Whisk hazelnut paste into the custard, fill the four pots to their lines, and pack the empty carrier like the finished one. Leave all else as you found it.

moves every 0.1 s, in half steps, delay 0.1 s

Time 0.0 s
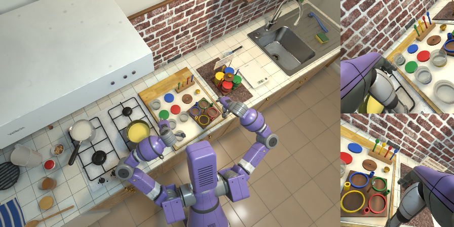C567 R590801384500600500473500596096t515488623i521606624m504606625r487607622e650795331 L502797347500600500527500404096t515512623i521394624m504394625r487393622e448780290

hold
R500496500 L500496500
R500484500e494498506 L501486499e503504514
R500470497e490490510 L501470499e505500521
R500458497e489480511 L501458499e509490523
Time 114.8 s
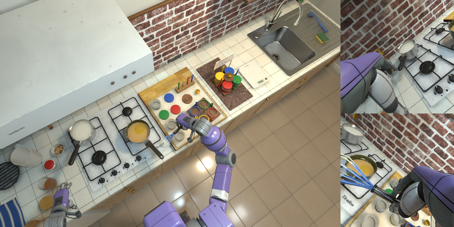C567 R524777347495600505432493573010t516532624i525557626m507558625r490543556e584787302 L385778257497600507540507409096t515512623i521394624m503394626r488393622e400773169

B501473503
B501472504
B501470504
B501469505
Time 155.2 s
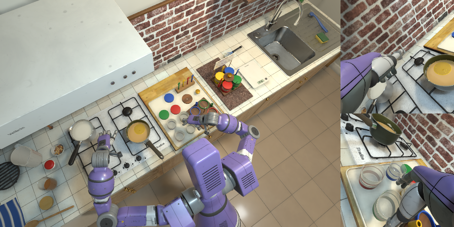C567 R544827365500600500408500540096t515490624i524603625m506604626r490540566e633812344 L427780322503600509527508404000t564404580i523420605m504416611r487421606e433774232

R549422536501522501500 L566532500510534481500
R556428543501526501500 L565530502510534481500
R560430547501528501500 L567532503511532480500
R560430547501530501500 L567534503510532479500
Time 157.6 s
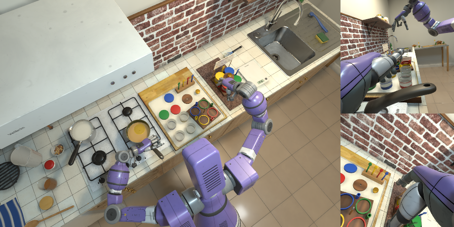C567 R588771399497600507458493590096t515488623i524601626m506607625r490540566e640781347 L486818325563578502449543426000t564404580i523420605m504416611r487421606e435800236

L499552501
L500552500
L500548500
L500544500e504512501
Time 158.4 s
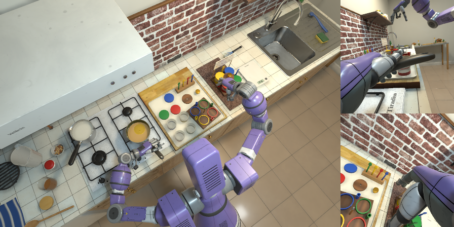C567 R588771399497600507458493590096t515488623i524601626m506607625r490540566e640781348 L486833325563578502449543426000t564404580i523420605m504416611r487421606e437806235

Li499513493m500515492r501514492
Li499512492m501514492r501513492
Li500511491m501513491r501512491
Li500509491m500511490r500510490
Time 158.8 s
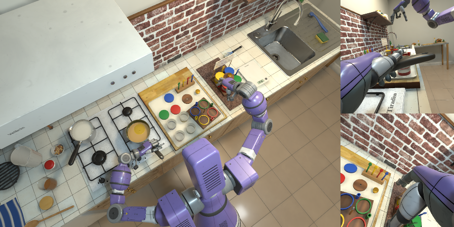C567 R588771399497600507458493590096t515488623i524601626m506607625r490540566e640781348 L486833325563578502449543426000t564404580i522432598m505430603r488435598e437806235

Li500509490m500510489r500509490
Li500507490m500508489r500506493
Li500506490m500506489r500498503
Li500506490m500506488
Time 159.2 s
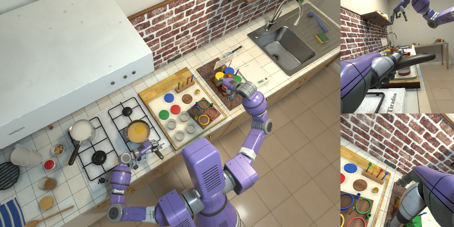C567 R588771399497600507458493590096t515488623i524601626m506607625r490540566e640781348 L486833325563578502449543426000t564404580i522443585m505442590r488444587e437806235

Li500506489m500507488
Li500503495m500507488
Li500500501m500502497r500501499
Li500500499r500502498
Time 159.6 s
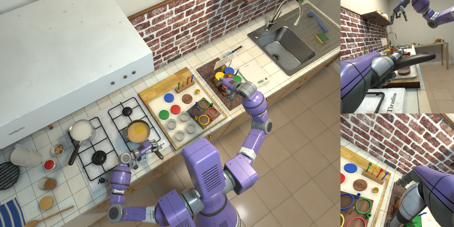C567 R588771399497600507458493590096t515488623i524601626m506607625r490540566e640781348 L486833325563578502449543426000t564404580i522449577m505450575r488441593e437806235

Lm500500499r500503497
Lm500500498r500503496
Li500501497m500501497r500504496
Li500501496m500500496r500504495
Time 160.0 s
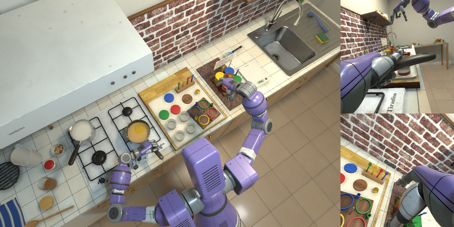C567 R588771399497600507458493590096t515488623i524601626m506607625r490540566e640781348 L486833325563578502449543426000t564404580i522449577m505450575r488443589e437806235

Lr500503495
Li500501496m500501495r500503496
Li500501496r500502496
Li500501496m500500495r500502496
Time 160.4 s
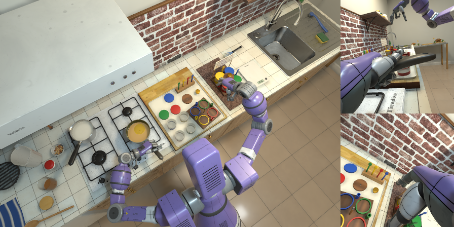C567 R588771399497600507458493590096t515488623i524601626m506607625r490540566e640781348 L486833325563578502448543426000t565404579i522451575m505451573r488446584e437806235

Li500501496m500500495r500502496
Li500501496m500500495r500502496
Li500501496r500502496
L503502500500506497500i500501496m500500495r500502496
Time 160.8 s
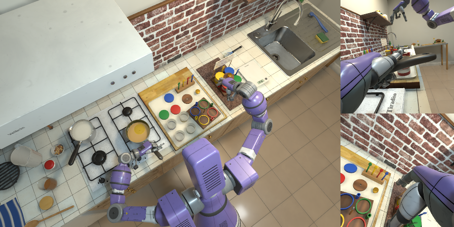C567 R588771399497600507458493590096t515488623i524601626m506607625r490540566e640781348 L486833325563578502448543426000t565404579i522453573m505453571r488448579e437806235

L507502498501512493500i500501495r500501496
L510502498501518490500m500500495r500501496
L510502498501520490500r500501496
L508500500503520491500i501500496m500500496r500501496
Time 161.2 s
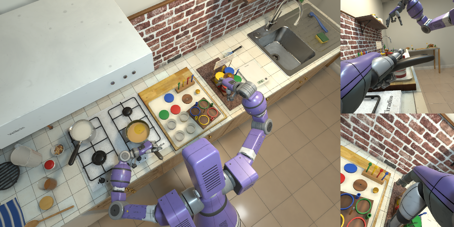C567 R588771399497600507458493590096t515488623i524601626m506607625r490540566e640781348 L487833325568574495444547432000t565404579i522454571m505455568r488449575e438809239

L508500500503520491500i501500496m500500496r500501496
L508500500501522490500m500500496r500501496
L510500498501522490500i500500496m500499495r500501497
L507502498501516493500i500500496m500499495r500500497
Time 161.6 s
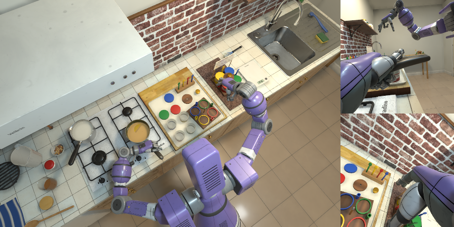C567 R588771399497600507458493590096t515488623i524601626m506607625r490540566e640781348 L489833324571569487438552441000t565404580i523455570m505457566r488451570e440812245

Lr500500497
Li500500496m500499495r500500497
Li500500496r500500497
Lr500500497
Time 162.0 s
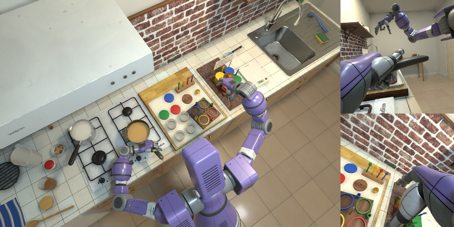C567 R588771399497600507458493590096t515488623i524601626m506607625r490540566e640781348 L489832324572567485437554444000t565404580i522456569m505458564r488451567e441813248

L503496500i500500496m500499495r500500497
L503484500r500500497e494486503
L501470499497502506500i500500496r500500497
L500458497499504510500i500500496m500498495r500500497
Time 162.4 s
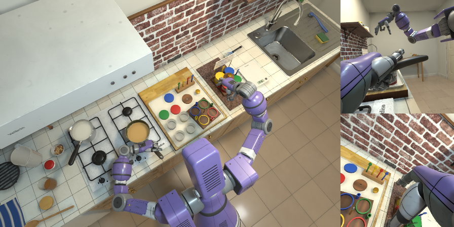C567 R588771400497600507458493590096t515488623i524601626m506607625r490540566e640781348 L489831324572567483437554444000t565404580i522456568m505459564r488452565e441812248

L499454496499504513500m500498494
L499454496500502514500
L497462497504500515500
L497476500510500515500
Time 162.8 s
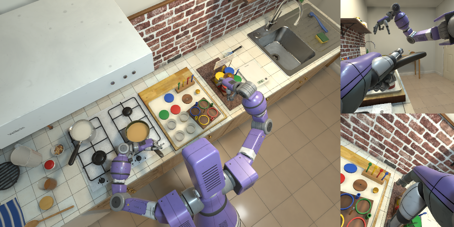C567 R588771400497600507458493590096t515488623i524601626m506607625r490540566e640781348 L489823323569569478434548443000t564402578i522457569m505460565r488453567e439808249

Lr500498495
Li500500495
L500494500510500510500
L500494500510500513500
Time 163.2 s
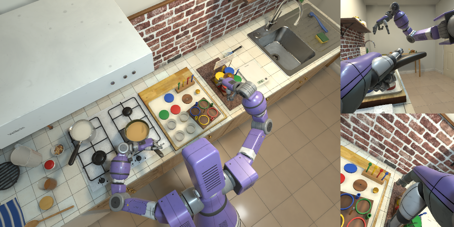C567 R588771400497600507458493590096t515488623i524601626m506607625r490540566e640781348 L489822323568571479433547443000t564402578i522457568m505460565r488453567e439807249

L499494499510500513500
hold
L497496500510500510500
L499496501
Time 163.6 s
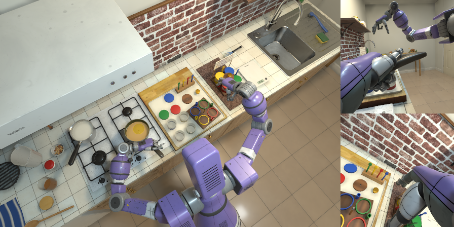C567 R588771400497600507458493590096t515488623i524601626m506607625r490540566e640781348 L489822323567572480432547444000t564403578i522457568m505460565r488453567e439806249

hold
L500494500509500511500
hold
hold
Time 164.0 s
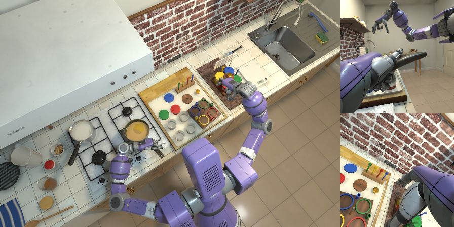C567 R588771400497600507458493590096t515488623i524601626m506607625r490540566e640781348 L489822323566572480432547444000t564403578i522457568m505460565r488453567e439806249

L499494499510500510500
hold
hold
hold
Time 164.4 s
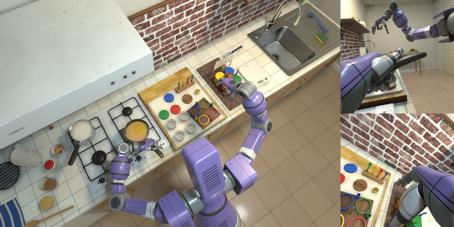C567 R588771400497600507458493590096t515488623i524601626m506607625r490540566e640781348 L489822323566573480432547444000t564403578i522457568m505460565r488453567e438806249

hold
hold
hold
hold
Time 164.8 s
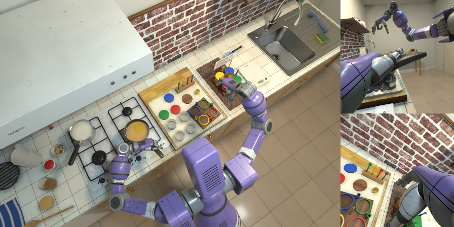C567 R588771400497600507458493590096t515488623i524601626m506607625r490540566e640781348 L489822323566573480432547444000t564403578i522457568m505460565r488453567e439806248

hold
hold
hold
hold
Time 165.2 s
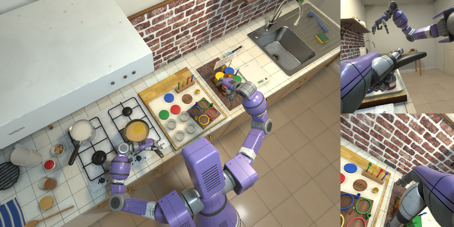C567 R588771400497600507458493590096t515488623i524601626m506607625r490540566e640781348 L489822323566573480432547444000t564403578i522457568m505460565r488453567e439806248

hold
hold
hold
hold
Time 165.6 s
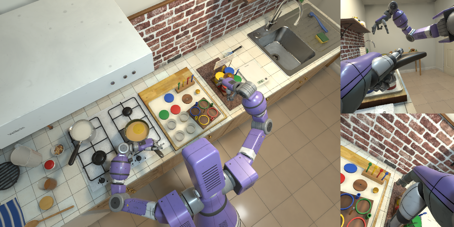C567 R588771400497600507458493590096t515488623i524601626m506607625r490540566e640781348 L489822323566573480432547444000t564403578i522457568m505460565r488453567e439806248

hold
hold
hold
hold
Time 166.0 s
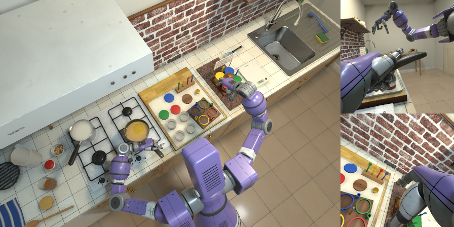C567 R588771400497600507458493590096t515488623i524601626m506607625r490540566e640781348 L489822323566573480432547444000t564403578i522457568m505460565r488453567e439806248

hold
hold
hold
hold
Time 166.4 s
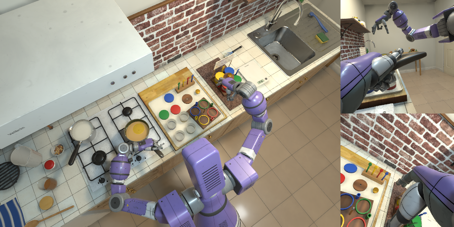C567 R588771400497600507458493590096t515488623i524601626m506607625r490540566e640781348 L489822323566573480432547444000t564403578i522457568m505460565r488453567e439806248

L513488501509500508500
L530478501509498506500
L547470501509496503500
L558468501507494501500
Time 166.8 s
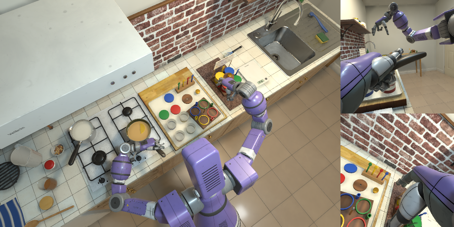C567 R588771400497600507458493590096t515488623i524601626m506607625r490540566e640781348 L493820323568571481433548443000t564403578i522457568m505460565r488454567e439806249

L565468499506492500500e500498497
L569468500506492500500e499498499
L569470500506492503500e499496504
L572474500506492503500e499496507
